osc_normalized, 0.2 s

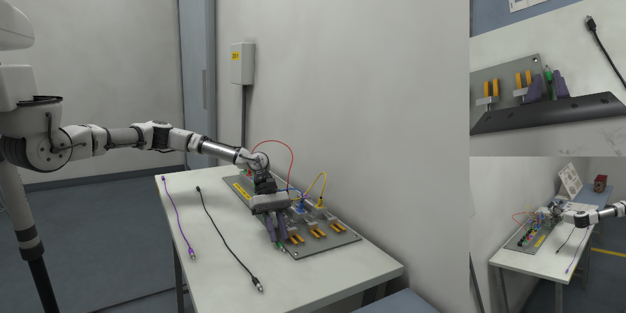R 791 -171 880, -5 -69 -72, -100 5 1, 24. Base. Camera 431 -699 1335, 37 87 -33, 92 -38 1

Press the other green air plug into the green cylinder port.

[-0.005, -0.033, -0.041, 0.000, 0.000, 0.000, 0.56, 0.000, 0.000, 0.000]
